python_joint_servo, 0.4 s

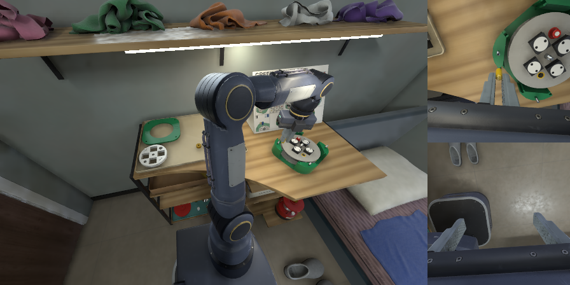R joints -12 -5 -24 110 -23 72 -5, 328 -348 842, 0 0 -100, 0 -100 0, 110. L joints 14 -1 -6 92 -19 82 54, 350 414 899, 0 0 -100, 95 -30 0, 10. Torso joints 296. Base. Head 78 47. Camera -13 78 1309, 14 67 -73, 98 -20 0
right.servo_j([-0.217, -0.085, -0.419, 1.911, -0.396, 1.260, -0.088])
right.gripper.move(0.110)
left.servo_j([0.248, -0.014, -0.098, 1.603, -0.334, 1.436, 0.944])
left.gripper.move(0.010)
torso.move(0.296)
base.move(0.000, 0.000, 0.000)
head.move(1.370, 0.821)

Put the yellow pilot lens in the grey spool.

left.servo_j([0.153, 0.175, -0.023, 1.446, -0.342, 1.458, 1.101])
left.gripper.move(0.000)
head.move(1.369, 0.821)
